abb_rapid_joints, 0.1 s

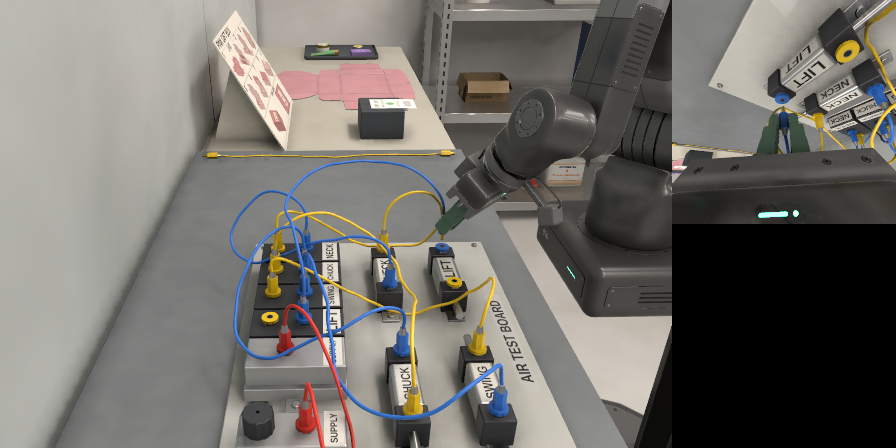R joints -42 29 133 -69 38 148, 384 85 96, 41 -40 -82, 69 72 0, 12. Torso joints 454. Base. Camera 571 898 524, -2 -88 -47, -100 2 0
MoveAbsJ [-41.5,28.5,132.6,-68.9,37.9,148.5], vmax, fine, tool0;
g_MoveTo 12.5;
Set_torso [454.1];
Set_base [0.0,0.0,0.0];

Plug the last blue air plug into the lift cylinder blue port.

g_MoveTo 0.4;
Set_base [-0.2,-0.2,0.0];
